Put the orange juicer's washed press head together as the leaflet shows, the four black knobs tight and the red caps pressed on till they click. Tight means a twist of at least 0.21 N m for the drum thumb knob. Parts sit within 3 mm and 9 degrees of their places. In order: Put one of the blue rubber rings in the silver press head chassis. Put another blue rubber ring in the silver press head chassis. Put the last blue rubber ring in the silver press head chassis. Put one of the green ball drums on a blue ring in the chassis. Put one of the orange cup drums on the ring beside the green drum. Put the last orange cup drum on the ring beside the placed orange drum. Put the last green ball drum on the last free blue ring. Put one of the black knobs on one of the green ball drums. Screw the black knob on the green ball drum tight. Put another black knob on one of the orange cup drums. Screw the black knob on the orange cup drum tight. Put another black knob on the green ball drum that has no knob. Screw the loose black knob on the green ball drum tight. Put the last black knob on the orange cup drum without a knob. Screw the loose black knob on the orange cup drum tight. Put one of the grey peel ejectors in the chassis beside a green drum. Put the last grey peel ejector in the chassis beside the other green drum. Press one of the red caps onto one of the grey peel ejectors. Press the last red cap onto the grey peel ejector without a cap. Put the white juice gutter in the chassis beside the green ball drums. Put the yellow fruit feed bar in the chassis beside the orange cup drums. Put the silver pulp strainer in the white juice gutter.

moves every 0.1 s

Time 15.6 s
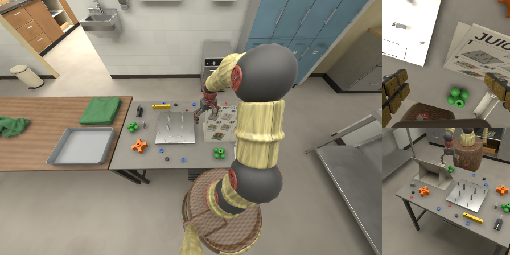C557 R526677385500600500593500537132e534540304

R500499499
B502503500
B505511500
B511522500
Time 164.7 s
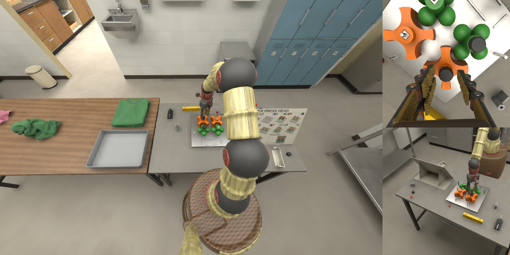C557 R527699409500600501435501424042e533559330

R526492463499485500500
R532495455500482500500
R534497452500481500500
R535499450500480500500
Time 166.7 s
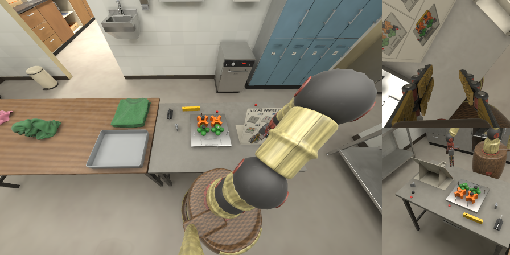C557 R613698347499600500558501418051e570548298

R561498496500480499500
R561499496500480499500
R561499497500480498500
R561499496500480498500
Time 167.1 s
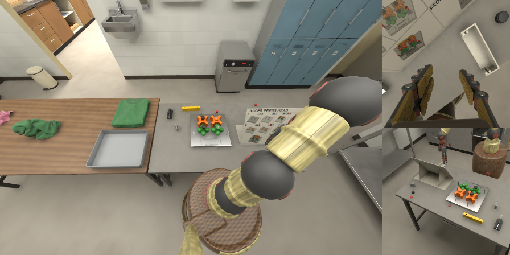C557 R640698345499600500581501441051e583553300

R561498496500480498500
R561498496500480499500
R560499496500480499500
R559502497500481499500
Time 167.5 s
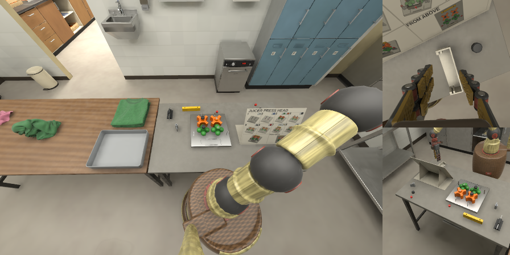C557 R661698344499600500593501462051e597561301

R556508496500481498500
R547521496501481498500
R536533497501482498500
R521542498500483499500
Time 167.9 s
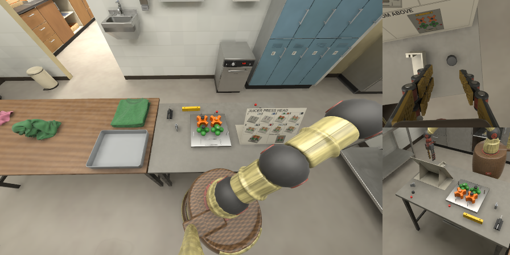C557 R683706342499600500600501492051e609573303

R510542499500485499500
R502534499500488499500
R499523499501492498500
R499510500
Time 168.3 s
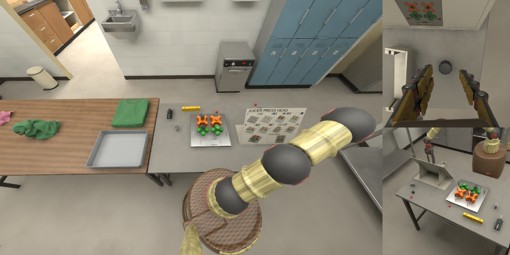C557 R686720342499600500600501509051e615582305

hold
hold
R500499499500500500500
hold
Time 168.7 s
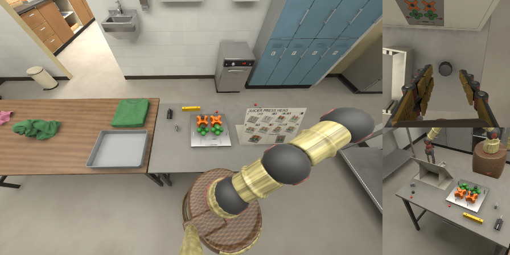C557 R686722342500600500599500510051e615583306

R499502499
R499506499
R498513499500501500500
R499516499
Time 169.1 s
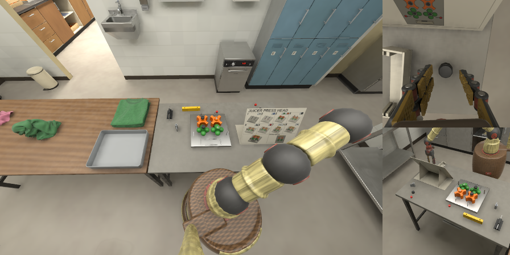C557 R686725342500600500600500510051e616585306

R499516499500500500470
R499513499
R499507499
R499502498
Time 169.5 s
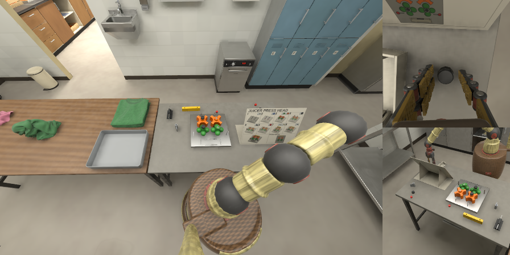C557 R686731342500600500600500510044e618589307

hold
hold
hold
hold
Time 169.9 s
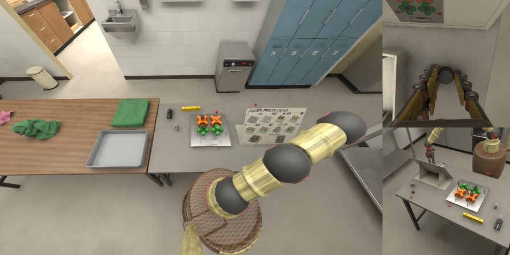C557 R686731342500600500600500510030e618589307

hold
R500491499
R500481499500498500500
R500465499500492500500
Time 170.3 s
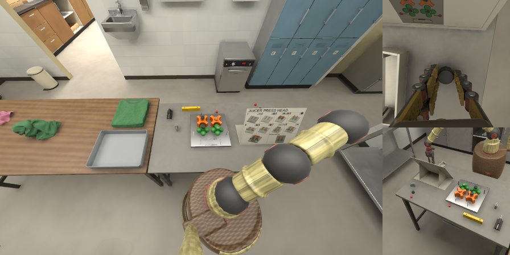C557 R686727342500600500599500512030e617587307

R498455499500485500500
R499446499501481500500
R499442499500479500500
R497441500500479501500
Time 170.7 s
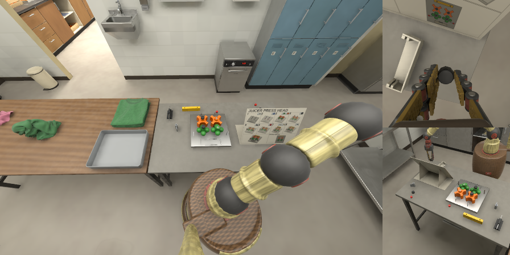C557 R686705342501600500593499538030e611575303

R491443503500479501500
R479451507500479501500
R467461511500479500500
R454476515499479500500
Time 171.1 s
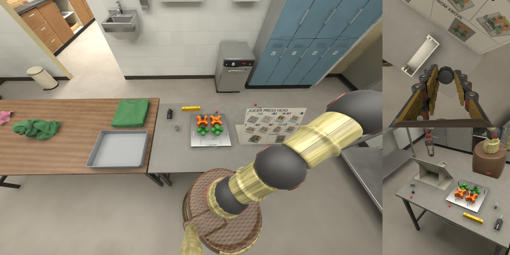C557 R678689345500600500580499560030e600563301

R448487517499479500500
R445495518500479501500
R446497518500479501500
R446499518500478501500
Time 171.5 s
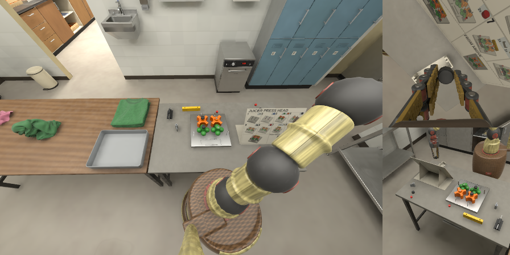C557 R655686354501600499556500583030e588555302

R446498518500478501500
R445498518501479501500
R445498518501479501500
R445498518501479501500
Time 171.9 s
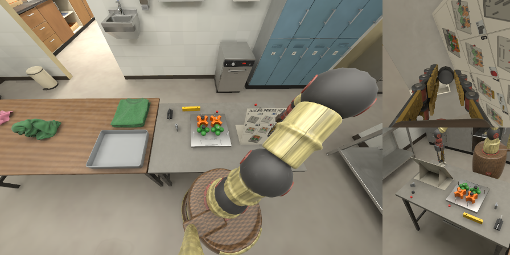C557 R633686362501600500529500596030e577551303

R446498518500479501500
R446499518500479501500
R446499518500479501500
R445498518500479501500
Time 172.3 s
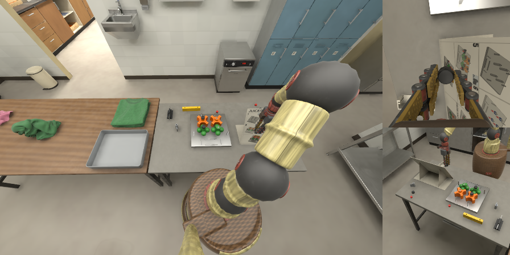C557 R612686369501600499499501600030e567548305

R445498518501479501500
R445498518501478501500
R446499518501478501500
R446498518500479501500
